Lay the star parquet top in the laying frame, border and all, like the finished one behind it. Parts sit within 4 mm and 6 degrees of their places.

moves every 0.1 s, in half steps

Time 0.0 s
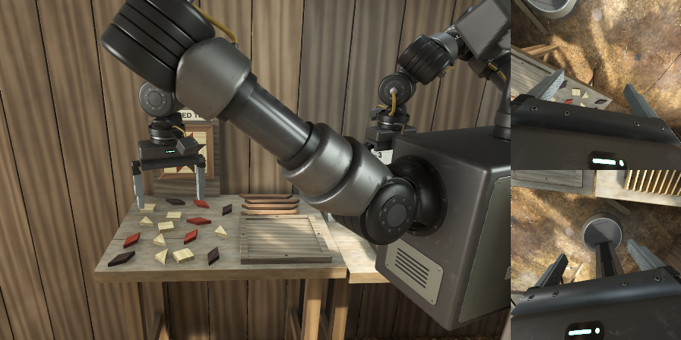C520 R584580460500600500592500538110e636496493 L463581424500600500408500462110e477499364

hold
R500496500 L500496500
R500484500e500484500 L500484500e500484500
R502468500e500468500 L500468500e500468500
R502454500e500456500 L502454500e500454500
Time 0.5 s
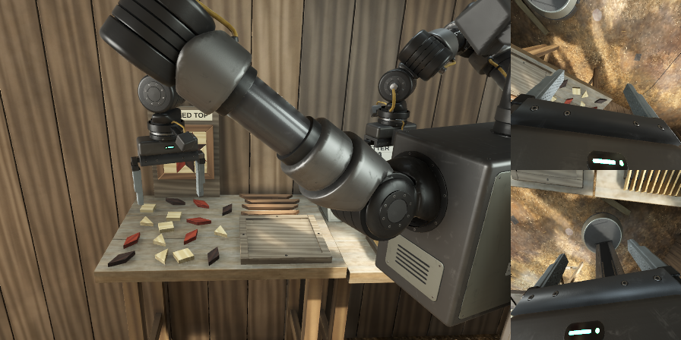C520 R584577460500600500592500538110e637493492 L463578424500600500408500462110e478496364

R502446500e502450498 L502444500e504450500
R500446500e502450496 L502444500e504450500
R500452500e502454498 L500452500e502454500
R500458500e500458500 L500458500e500458500
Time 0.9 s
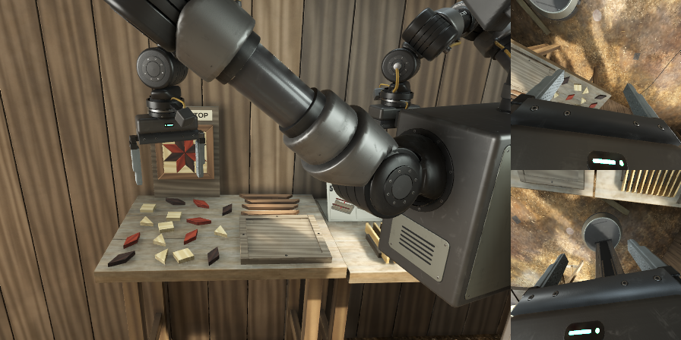C520 R584566460500600500592500538110e637483492 L463567424500600500408500462110e478486364

R500458500e500458500 L500458500e500458500
R500456500e500456500 L500456500e500456500
R502456500e500456500 L500456500e500456500
R502456500e500456500 L502456500e500456500
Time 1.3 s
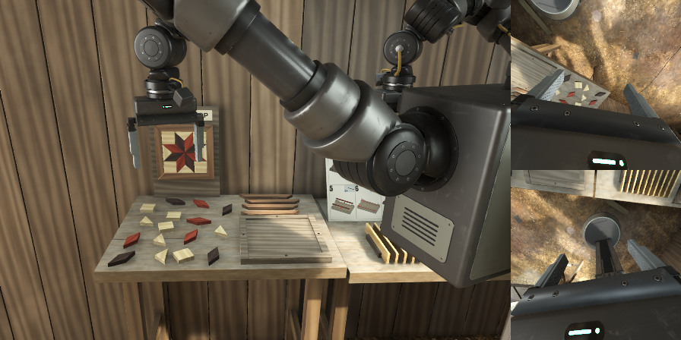C520 R584558460500600500592500538110e637474492 L463558424500600500408500462110e478477364

R500458500e498458500 L502458500e498458500
R500464500e496460502 L500464500e496460500
R500476500e494470506 L500476500e494468500
Le496484500
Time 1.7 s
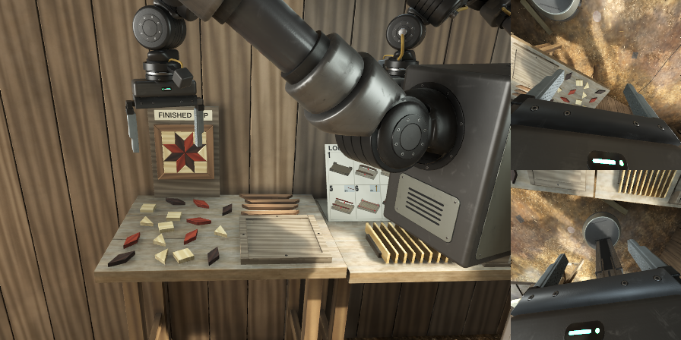C520 R584550460500600500592500538110e637466492 L463551424500600500408500462110e478469364

R500498500 L500498500
hold
hold
hold
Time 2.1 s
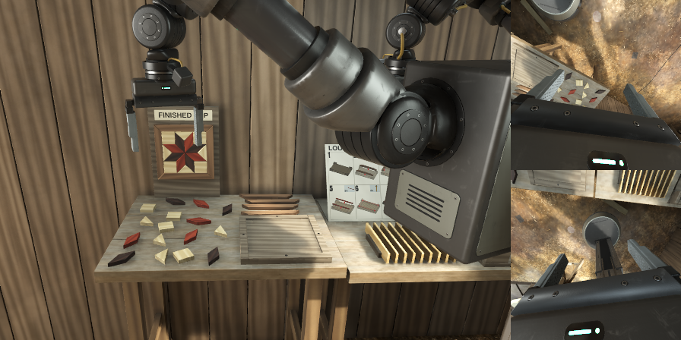C520 R584550460500600500592500538110e636466493 L463551424500600500408500462110e477469364

B500500502
B500500510
B500500523
B500500538
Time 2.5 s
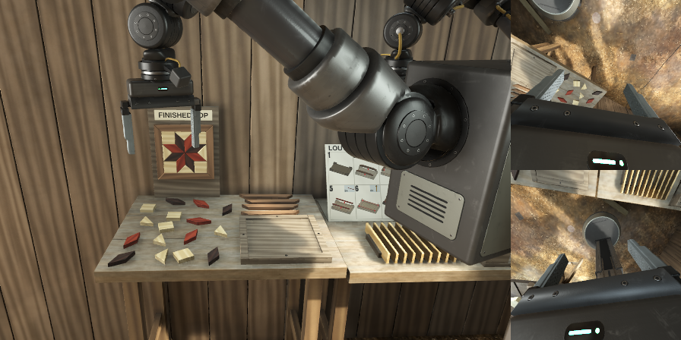C520 R581550459500600500591500542110e633466493 L462551418500600500409500458110e478469360

L498500494 B500500551
B500500561
R498498496 B500500569
L500498496 B500500573
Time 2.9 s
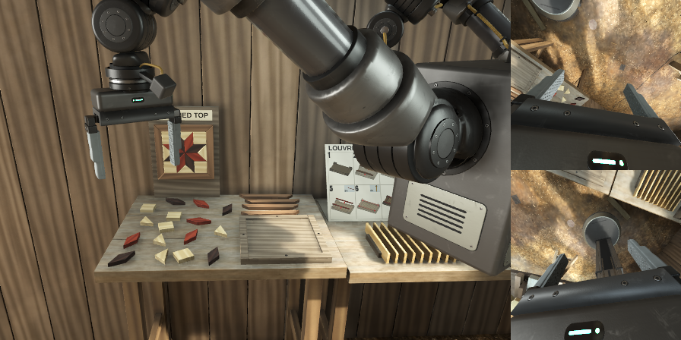C520 R568550450500600500581500558110e615466494 L459551387500600500419500442110e485469336

B500500574
R502500500 B500500573
B500500567
B500500560
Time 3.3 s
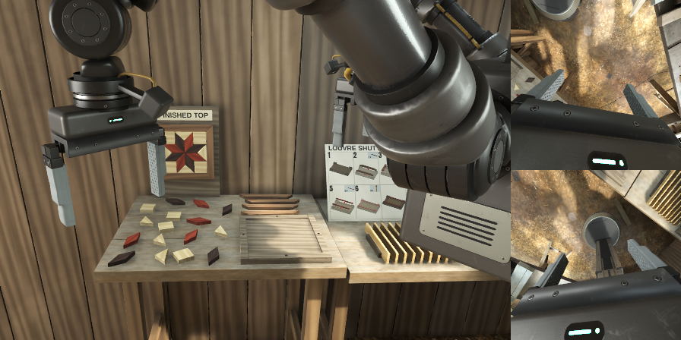C520 R556550439500600500567500574110e592466491 L462551354500600500433500426110e500469309

B500500550
L502500504 B500500537
B500500522
L500498506 B502500508
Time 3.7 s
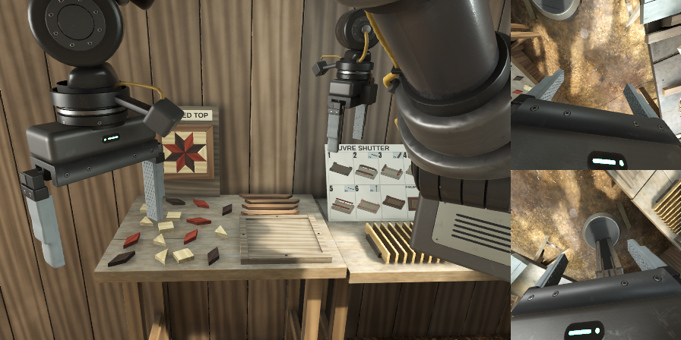C520 R552550432500600500560500580110e580466487 L467551339500600500440500420110e510469296

R502500506 L500498508 B511500500
B525500499
B536500499
B536500499
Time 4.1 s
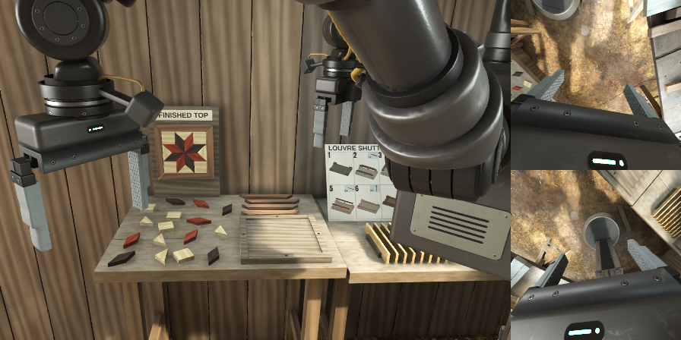C520 R543550439500600500560500580110e573466493 L458551347500600500440500420110e502469301

B526500499
hold
hold
B500500500
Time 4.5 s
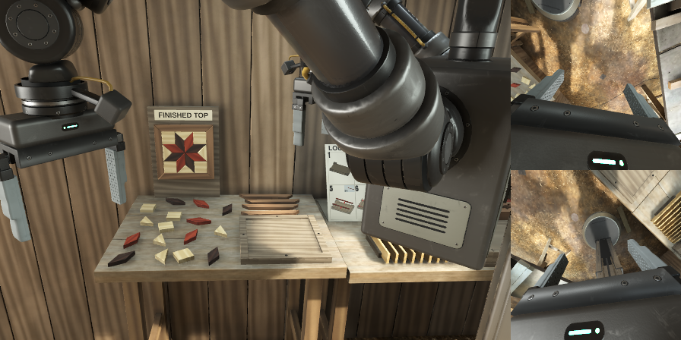C520 R538551443501600500560500580110e568466497 L452552351501600500440500420110e497469306

B502500501
B503500501
B504500500
L484506509 B506500499
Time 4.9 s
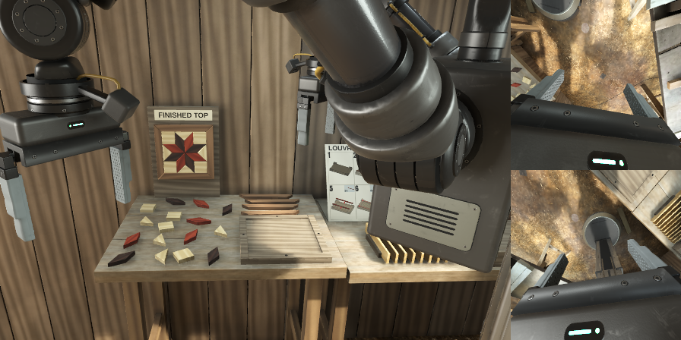C520 R537550444500600500560500580110e567466498 L452551351500600500440500420110e496469306

B507500499
B507500500
B507500500
B508500500
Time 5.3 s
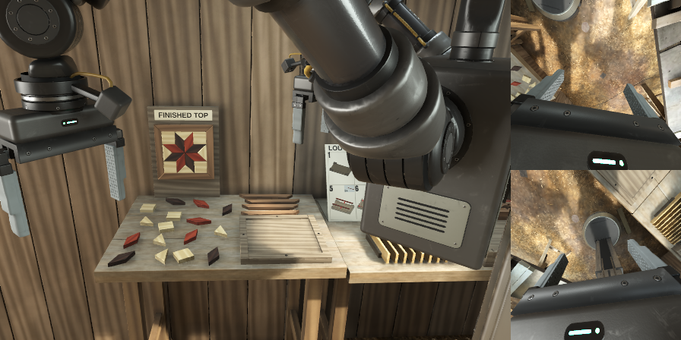C520 R536550445500600500560500580110e564466500 L451550352500600500440500420110e493469308

B509500500
B510500500
B510500500
B510500500
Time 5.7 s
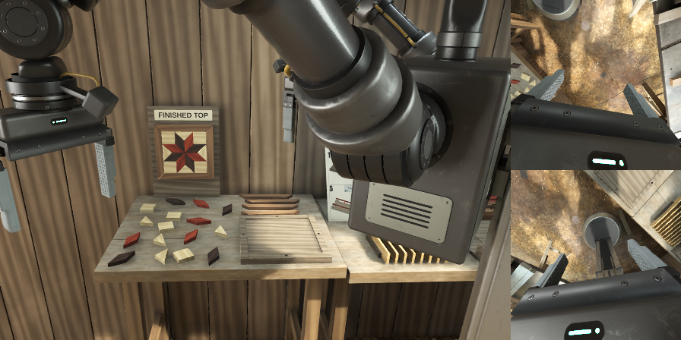C520 R531550448500600500560500580110e561466502 L446551355500600500440500420110e490469311

B510500500
B511500500
B511500500
B511500500
